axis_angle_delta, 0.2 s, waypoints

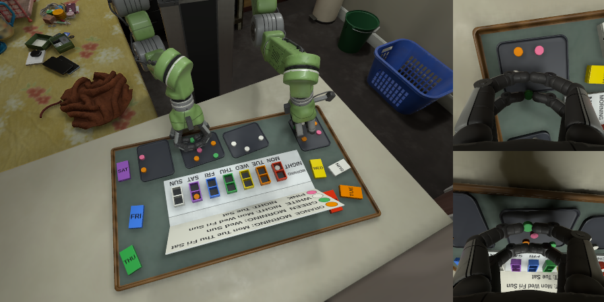R 419 -115 28, 28 4 -96, -13 99 0, 10, tips 18 -14 130, 18 13 131, -18 6 130, -18 -6 130. L 433 240 31, 3 28 -96, 99 -13 0, 0, tips 18 8 131, 18 -5 131, -18 -13 130, -18 14 130. Base. Camera 810 -107 666, -48 12 -87, 23 97 0

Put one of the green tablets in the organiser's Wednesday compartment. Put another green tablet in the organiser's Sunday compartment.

right position: 3.1 -1.2 1.8; rotation: 0.08 -0.68 -0.73 0.7; gripper: 0.0; thumb: 0.0 0.2 -0.1; index: 0.0 -0.4 -0.2; middle: 0.0 -0.2 -0.1; ring: 0.0 0.2 -0.1
left position: 2.7 -3.6 1.7; rotation: 0.31 0.06 0.95 1.6; thumb: 0.0 -0.2 0.0; index: 0.0 0.4 -0.2; middle: 0.0 0.3 -0.1; ring: 0.0 -0.3 -0.1
